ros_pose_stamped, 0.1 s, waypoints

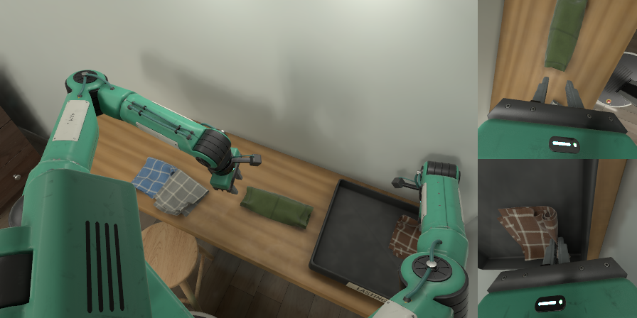R 809 -262 37, -3 -28 -96, 94 32 -12, 5. L 485 194 126, 28 -10 -96, -86 -46 -21, 35. Base. Camera 129 -166 927, 43 42 -80, 70 -71 0
right_pose: {position: {x: 0.8088, y: -0.2624, z: 0.0368}, orientation: {x: 0.569, y: 0.810, z: -0.122, w: 0.069}}
right_gripper: {position: 0.0048}
left_pose: {position: {x: 0.4846, y: 0.1935, z: 0.1259}, orientation: {x: -0.843, y: 0.516, z: -0.146, w: 0.032}}
left_gripper: {position: 0.0355}
base: {forward: 0.0000, left: 0.0000, turn_left: 0.000}

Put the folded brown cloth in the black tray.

right_pose: {position: {x: 0.8159, y: -0.2610, z: 0.0328}, orientation: {x: 0.569, y: 0.810, z: -0.121, w: 0.072}}
right_gripper: {position: 0.0040}
left_pose: {position: {x: 0.4845, y: 0.1936, z: 0.1259}, orientation: {x: -0.843, y: 0.517, z: -0.147, w: 0.034}}
base: {forward: -0.0001, left: 0.0000, turn_left: 0.000}
